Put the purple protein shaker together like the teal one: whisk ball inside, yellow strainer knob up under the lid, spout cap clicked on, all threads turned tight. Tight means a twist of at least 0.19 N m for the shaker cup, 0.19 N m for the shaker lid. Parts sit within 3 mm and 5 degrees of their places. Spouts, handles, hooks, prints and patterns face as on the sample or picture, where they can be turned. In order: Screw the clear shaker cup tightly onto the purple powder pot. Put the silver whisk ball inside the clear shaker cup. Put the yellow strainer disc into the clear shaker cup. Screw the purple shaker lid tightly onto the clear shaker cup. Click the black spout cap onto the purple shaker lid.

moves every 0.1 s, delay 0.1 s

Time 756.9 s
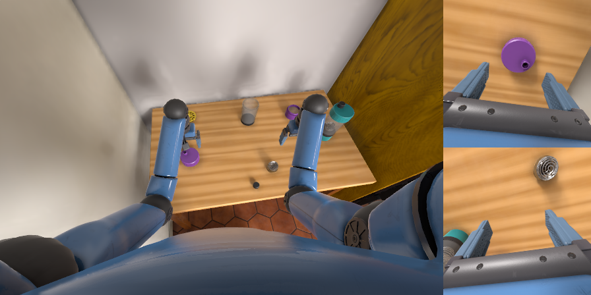C560 R579678354500600500401500489094e562644280 L463678347500600500401500489094e453643272

hold
R498500501501503500500 L502498502500498500500
R496500503503508501500 L506496506501496500500
R491501506506517502500 L512492513502492500500
R487503509510526504500 L517487520501488499500
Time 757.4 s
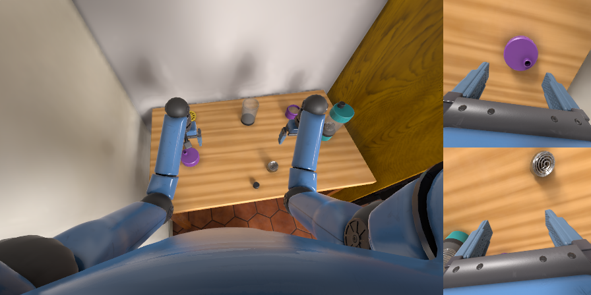C560 R577678356499600505400499503094e562645279 L466676350500600501402500482094e454642274

R483503512513534507500 L523483527500483499500
R479503514515541510500 L530479533499479500500
R476503516515545514500 L533476537498477500500
R476503517515545518500 L534476538499476500500
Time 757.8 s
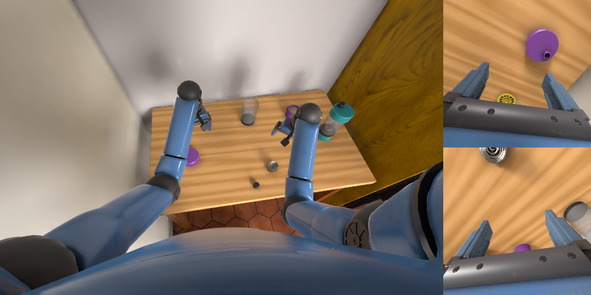C560 R569680361495597525415483549094e560647273 L476668362500600500409500458094e459635285

R476503517515545521500 L534476538500476500500
R476503516515544524500 L533476537501476500500
R476501515515541527500 L530478533501478500500
R476501515514539529500 L525481528501482500500
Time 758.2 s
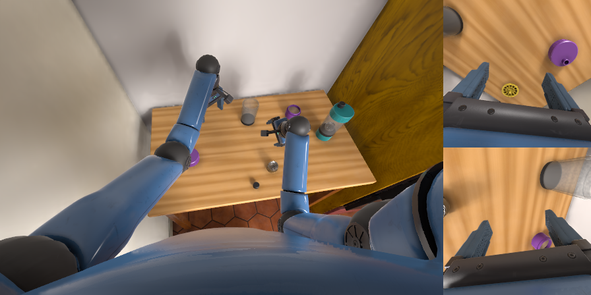C560 R558681368489586550474449582094e557650263 L491658379500600499431499428094e468617302

R478501514512535529500 L518486521501487499500
R481501512510528527500 L511491514501491499500
R486501509507520521500 L506496507501495500500
R491501505505513514500 L502498503
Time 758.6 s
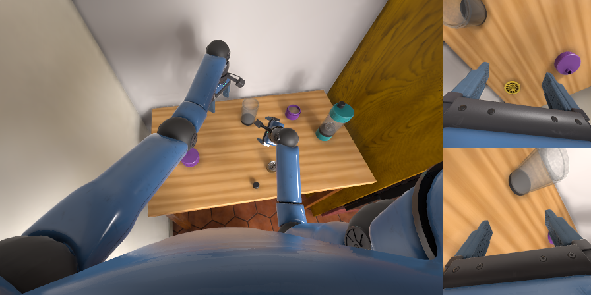C560 R549682374486570570540439569094e555651254 L498653387500600500446500416094e473601312

R495500502503507508500
hold
hold
R500500500500500500500
B502496499
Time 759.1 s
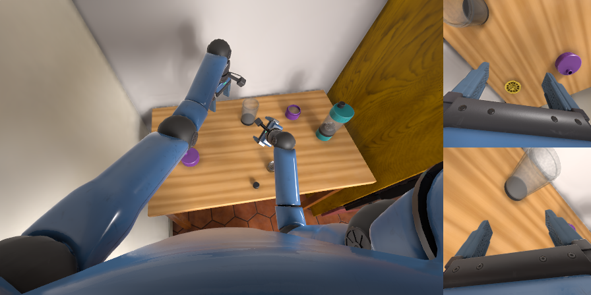C560 R547682375485567573549441564094e555651253 L498653388500600500446500416094e473601312

B508486495
B516474491
B522463488
B525457486
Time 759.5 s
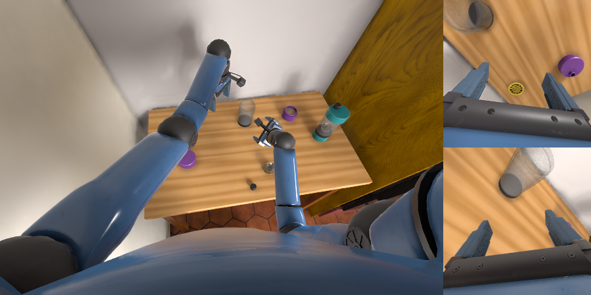C560 R548681376486567573549440564094e560651256 L499652388501600501446501416094e478601315

B525456486
B523462487
B517471490
R495495496 L494497495500500499500 B509484494
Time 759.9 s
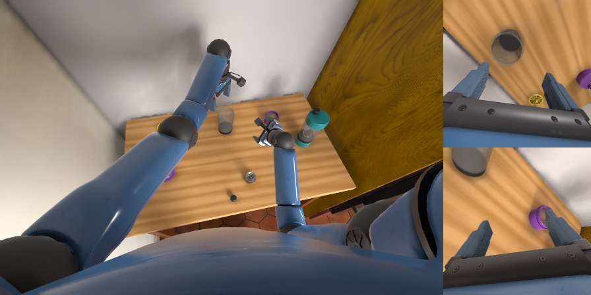C561 R546683374485567572549442565094e553651251 L497653387499600500445499416094e471601310

hold
hold
hold
hold
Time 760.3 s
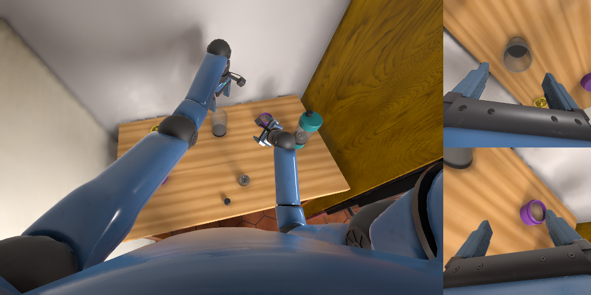C560 R547682375485567573549441564094e555651253 L498653388500600500445500416094e473601312

hold
hold
L502500501
hold
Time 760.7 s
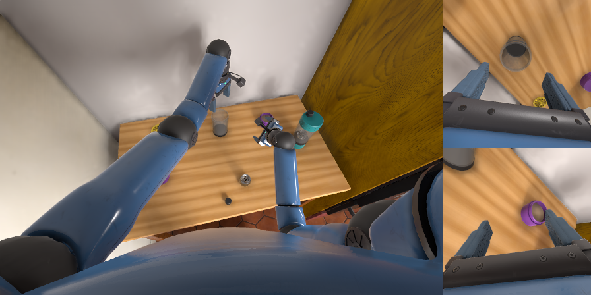C560 R547682375485567573549441564094e555651253 L498653387500600500445500416094e473601311

hold
hold
R500501500 L500501500
R501508500e500508500 L501508500e500508500
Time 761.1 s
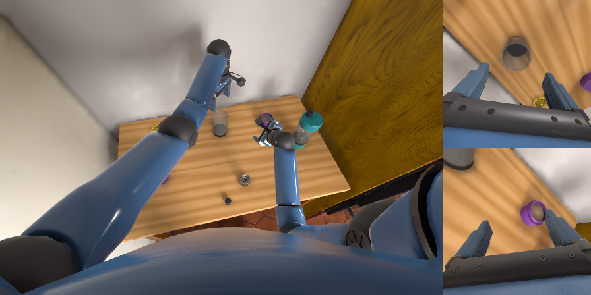C560 R548681375485567573549441564094e556651253 L498653388500600500445500416094e474600312

R501516500e500516500 L501516500e500516500
R500520500e500520500 L500520500e500520500
R500518500e500520500 L500518500e500519500
R499513500e500516501 L500513500e500515500
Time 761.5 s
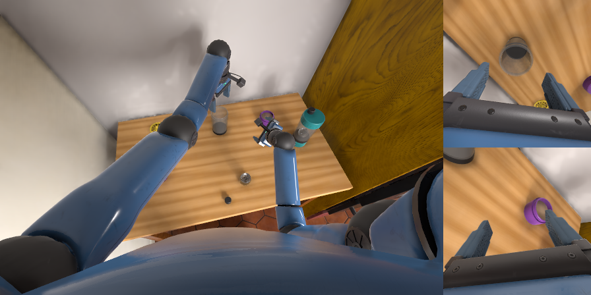C560 R547682375485567573549441564094e555652253 L498653387500600500445500416094e473602312

L500505500
R500500500
hold
hold
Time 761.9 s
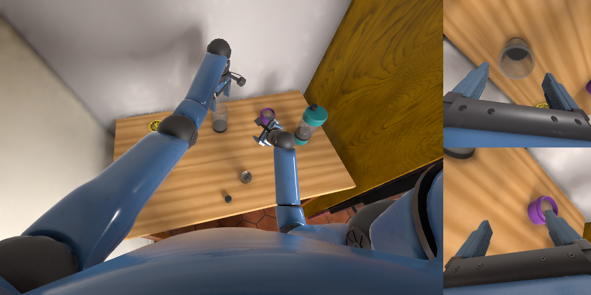C560 R547681375485567573549441564094e555651253 L498653388500600500445500416094e473600312

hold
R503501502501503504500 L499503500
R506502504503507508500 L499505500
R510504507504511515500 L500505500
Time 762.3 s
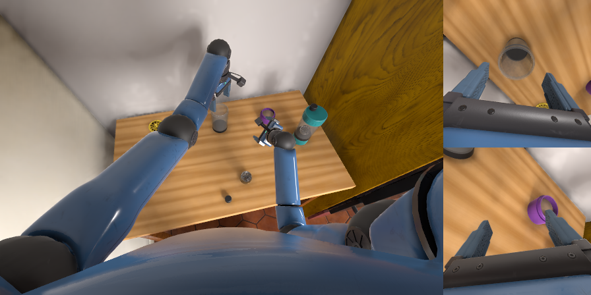C560 R548682376485566574554443562094e555651253 L498654388500600500445500416094e473600312

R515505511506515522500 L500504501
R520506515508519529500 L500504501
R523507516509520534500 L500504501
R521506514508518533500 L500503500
